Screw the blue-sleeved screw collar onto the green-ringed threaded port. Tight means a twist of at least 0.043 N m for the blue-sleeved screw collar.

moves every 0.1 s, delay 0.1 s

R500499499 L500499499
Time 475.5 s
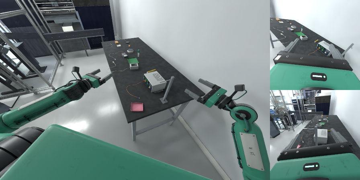C547 R581589341445507583582488556110e621638219 L453588372554506584584488447110e349592270

hold
L500497501502501499500
L500495504504502499500
L500494508506502498500
L500494512507504497500e507515503
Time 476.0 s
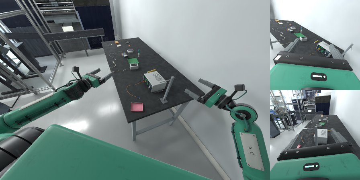C547 R581589341445507583582488556110e621638219 L453587373555504583583489445110e350594270

L501494514509506497500e508516505
L502495515511507497500e511521506
L505498515512509498500
L510502514512511500500
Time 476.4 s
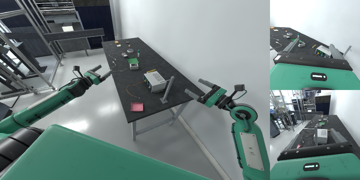C547 R581589341445507583582488556110e621638219 L454585380561490578578493438110e354601272

L516508513511513501500
L521515512510515503500e526530519
L528522510509517506500e530531523
L535529507507520508500e533528527
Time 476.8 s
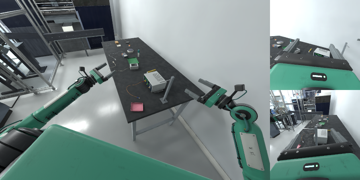C547 R581589341445507583582488556110e621638219 L459588385573480565567503426110e363614278

L540536504505522510500e535524531
L544541501503523513500e538520534
L547545498501523516500e540516536
L547546496500524518500e541510538
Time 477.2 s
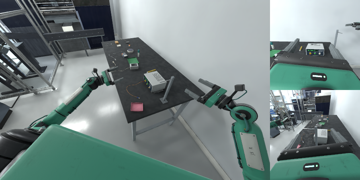C547 R581589341445507583582488556110e621638219 L477605389593488534536520409110e379626290

L544546493498524519500e541505538
L540544491497523520500e540501537
L534541490496521521500e539498536
L527535491496519521500e537495533
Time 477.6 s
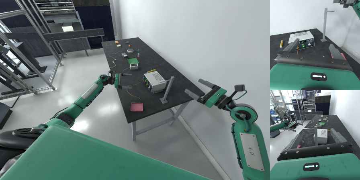C547 R581589340445507583582488556110e621638219 L496625386599515499496522403110e397629306

L521529491496517521500e534492530
L515524492497515519500e531490527
L510519493497513517500e527490522
L506513495497510514500e522491518
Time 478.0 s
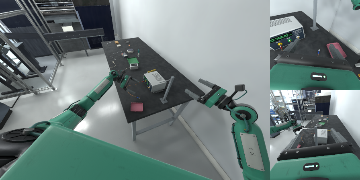C547 R581589340445507583582488556110e621638218 L505638383588540475468512406110e411626318

L503509496498507511500e517493514
L501505497499505508500e512495509
L501501498
hold
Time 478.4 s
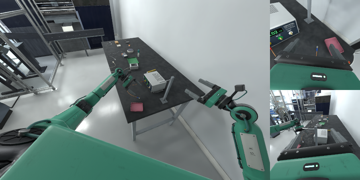C547 R581589340445507583582488556110e621638218 L507644382574555462454500411110e418624323

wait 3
L499499499
L499498499
hold
hold
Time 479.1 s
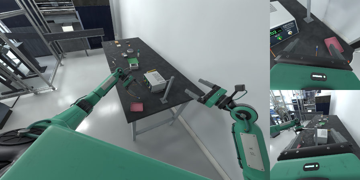C547 R581589340445507583582488556110e621638219 L507644382573556461453500412110e418623324

L499499499
hold
L500500498500500500460
L501502496500500500460
L502506494500500500460
L503510491500500500460
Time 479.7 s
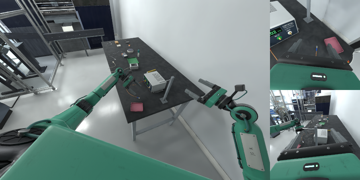C547 R581589340445507583582488556110e621638219 L508644381573556461453500412081e418624323

L504513489500500500466
L504516488
L504518489
L504518490
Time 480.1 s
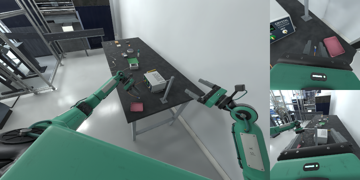C547 R581589340445507583582488556110e621638219 L509650377573556461453500412028e418627320

L502515493
L501513495
L500509497
L500504498
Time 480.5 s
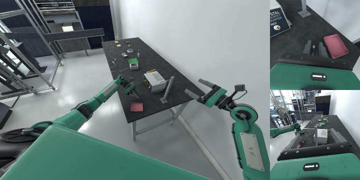C547 R581589340445507583582488556110e621638219 L511657374573556461453500412028e418629318

L500501499
hold
hold
hold
